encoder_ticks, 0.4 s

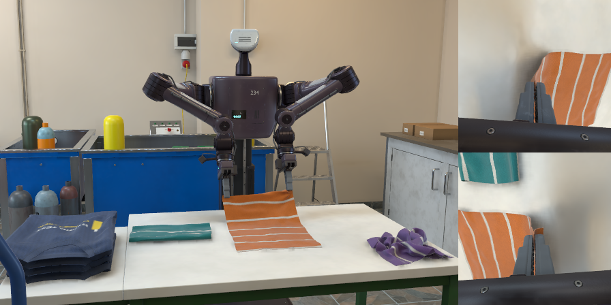R joints 104 34 -126 126 -60 -32 87, 424 -129 901, 42 0 -91, -91 0 -42, 2. L joints 110 29 -127 129 -60 -28 94, 415 117 920, 43 0 -90, 90 0 43, 2. Torso joints 755. Base. Camera 2183 -396 1349, -98 15 -16, 15 99 0
3228,2433,620,3485,1369,1687,3039,2,3297,2383,600,3520,1369,1727,3112,2,755,0,0,2048

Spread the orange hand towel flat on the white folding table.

3180,2421,597,3478,1393,1733,3037,0,3209,2382,591,3512,1381,1740,3102,0,756,0,0,2048
